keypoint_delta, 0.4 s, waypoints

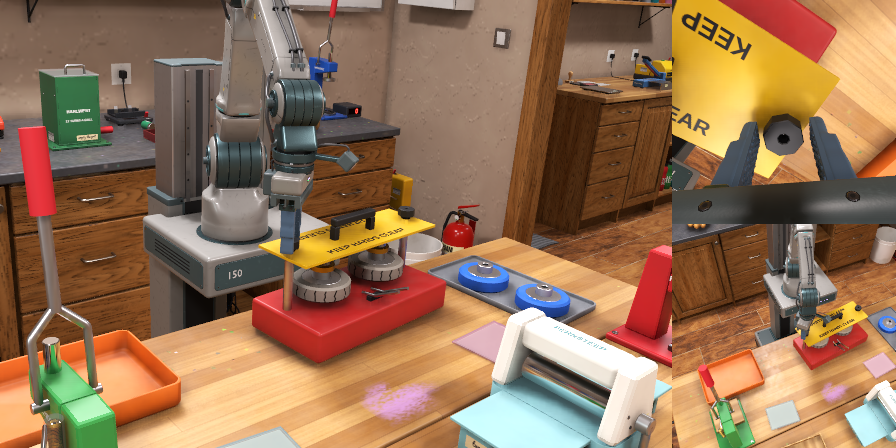R -47 416 1085, 0 100 -1, -14 -1 -99, 41. Base. Camera 599, 2 33 94, 100 -7 0

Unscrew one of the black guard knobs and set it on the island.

R499500500544501472457501529 B500500500
